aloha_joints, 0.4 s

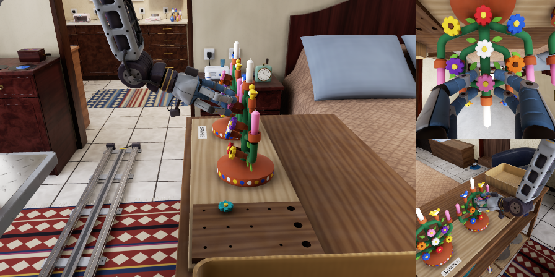R joints -57 43 119 64 -59 -106, 732 395 228, 93 1 -37, 0 100 1, 28, tips 18 -22 146, 18 22 146, -18 23 146, -18 -23 146. Torso joints 486. Base. Camera 652 -433 512, 3 90 -42, 100 -4 -1
[-0.992, 0.751, 2.084, 1.120, -1.034, -1.857, 0.22, 0.018, -0.022, 0.146, 0.018, 0.022, 0.146, -0.018, 0.023, 0.146, -0.018, -0.023, 0.146, 0.486, 0.000, 0.000, 0.000]

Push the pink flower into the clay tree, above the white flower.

[-1.101, 0.666, 2.180, 1.225, -1.068, -1.860, 0.22, 0.018, -0.022, 0.147, 0.018, 0.022, 0.146, -0.018, 0.023, 0.146, -0.018, -0.023, 0.146, 0.486, 0.000, 0.000, 0.000]
